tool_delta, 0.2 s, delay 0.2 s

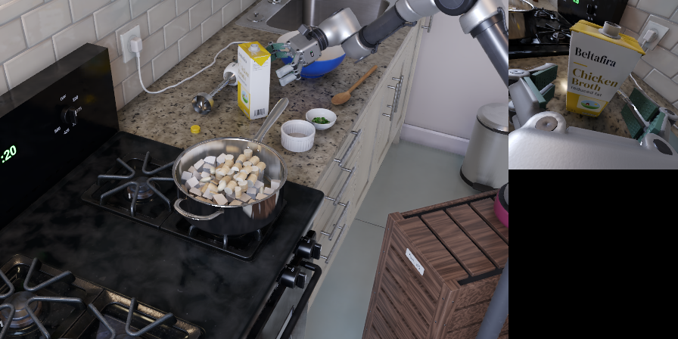R 58 765 1460, -84 37 -39, -42 1 91, 112. Camera 879, 1 61 79, 100 -2 0

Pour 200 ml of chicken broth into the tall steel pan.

R500500548500500500500
